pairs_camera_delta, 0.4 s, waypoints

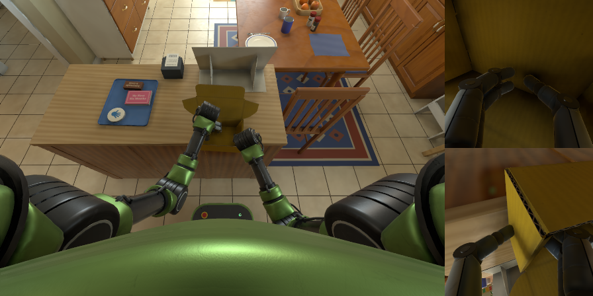R 97 -49 876, -27 -10 96, -96 -5 -28, 18, tips 0 -14 140, 12 23 145, -12 20 144. L -38 -96 910, 37 17 92, -93 11 35, 13, tips 0 16 146, 12 -14 147, -12 -14 146. Base. Head 0 66. Camera 1636, 0 -41 -91

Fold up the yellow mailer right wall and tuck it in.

R: position x=+4 y=+4 z=+5 rotation rx=-0.9 ry=-0.7 rz=-1.1 grip=-15 thumb thumb_x=+0 thumb_y=+14 thumb_z=-5 index index_x=+0 index_y=-12 index_z=-3 middle middle_x=+0 middle_y=-13 middle_z=-4 | L: position x=+0 y=+8 z=+12 rotation rx=-1.0 ry=+0.4 rz=-0.1 grip=+20 thumb thumb_x=+0 thumb_y=+19 thumb_z=+5 index index_x=+0 index_y=-1 index_z=+0 middle middle_x=+0 middle_y=-1 middle_z=+0 | base forward=+0 left=+0 turn_left=+0.0
